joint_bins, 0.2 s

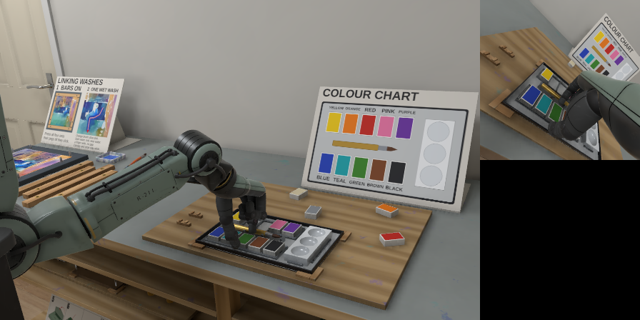R joints 43 -10 114 11 -67 -25, 427 -254 864, -1 -9 -100, 94 -34 2, 30, tips 20 22 148, 19 89 150, 9 54 76, -13 50 67. Torso joints 738. Camera -428 -471 1348, 91 23 -33, 21 -97 -8

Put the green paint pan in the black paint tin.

128 134 133 121 120 137 71 128 128 128 128 129 128 128 128 131 128 128 130 128
